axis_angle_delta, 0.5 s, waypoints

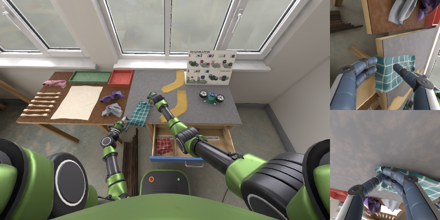R 688 135 786, 18 37 -91, -98 -6 -21, 0, tips 0 -8 145, 12 4 146, -12 3 147. L 507 293 785, 66 -14 -74, 72 -17 68, 35, tips 0 27 145, 12 -25 147, -12 -26 147. Base. Head 0 57. Camera 103 1 1601, 54 0 -84, 0 -100 0

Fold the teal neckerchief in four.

right position: 0.5 -0.1 0.0; rotation: -0.40 -0.89 -0.23 0.1; thumb: 0.0 1.1 -0.5; index: 0.0 -0.9 -0.4; middle: 0.0 -1.0 -0.5
left position: 0.4 0.0 0.8; rotation: 0.24 0.75 -0.62 6.1; gripper: 3.6; thumb: 0.0 0.0 0.0; index: 0.0 0.1 0.0; middle: 0.0 0.0 0.0
base: 0.0 0.0 0.0
